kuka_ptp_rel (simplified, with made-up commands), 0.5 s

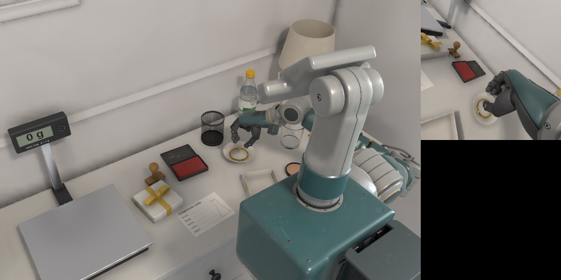R joints 13 55 -11 111 64 -55 -2, 537 -248 109, 18 16 -97, 88 42 23, 21, tips 15 27 124, 24 63 125, 6 63 125, -10 41 66, -21 40 59. Torso joints 748. Camera -224 409 965, 62 -44 -65, -56 -83 2

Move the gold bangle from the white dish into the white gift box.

PTP_REL {A1 -5.49, A2 3.44, A3 3.61, A4 -3.60, A5 6.17, A6 5.64, A7 -10.88}
GRIP(20.7)
SET_thumb({thumb_x 0.1, thumb_y 2.0, thumb_z -0.2})
SET_index({index_x 0.0, index_y 0.6, index_z -0.2})
SET_middle({middle_x 0.0, middle_y 0.6, middle_z -0.2})
SET_ring({ring_x 0.0, ring_y -1.3, ring_z -0.2})
SET_little({little_x -0.2, little_y -1.1, little_z -0.3})
